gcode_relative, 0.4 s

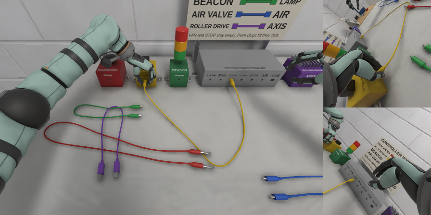R 539 -350 168, 58 28 -77, 69 33 64, 21, tips 13 23 105, 18 56 105, 3 56 105. L 648 60 48, 1 0 -100, 0 100 0, 8, tips 12 -28 105, 17 -49 105, 4 -49 105. Base. Head 0 34. Camera 210 -2 409, 66 0 -75, 0 -100 0

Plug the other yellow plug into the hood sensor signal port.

T1 G91 G1 X0.0 Y0.0 Z0.0 A0.0 B0.0 C0.0 S20.7
T2 G91 G1 X1.6 Y0.6 Z-0.6 A0.0 B0.0 C0.0 S0.0
T2 M100 (thumb) 2.9 -15.3 -9.0
T2 M100 (index) -0.6 10.9 -6.1
T2 M100 (middle) 0.3 6.3 -3.0
